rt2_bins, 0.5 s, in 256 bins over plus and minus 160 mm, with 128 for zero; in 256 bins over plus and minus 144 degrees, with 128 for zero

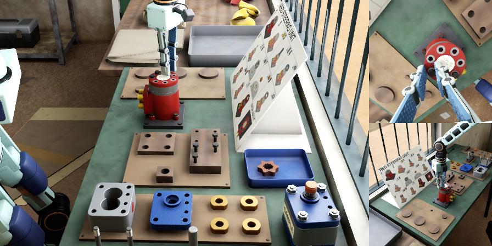R 505 74 968, 0 0 -100, -68 -73 0, 19. Base. Camera 314 -1095 1527, 16 83 -53, 98 -21 -2

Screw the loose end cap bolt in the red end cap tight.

0 129 134 128 128 128 185 220 128 128 128
